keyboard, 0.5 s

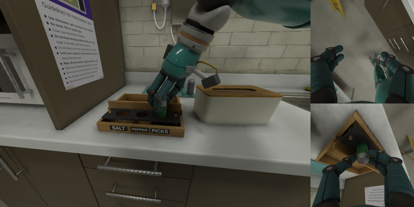R 20 117 272, -32 90 29, -69 -1 -73, 26, tips 0 -22 145, 12 21 146, -12 21 147. L -422 -39 -144, -20 96 18, 72 2 70, 90, tips 0 54 145, 12 -53 146, -12 -53 147. Base. Head -34 24. Camera 1073, 0 41 91, 100 0 0

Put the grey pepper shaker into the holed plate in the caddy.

R> d22 r40 w35 e3 z31 thumb 0 -15 0 index 0 13 0 middle 0 14 0 L> x1
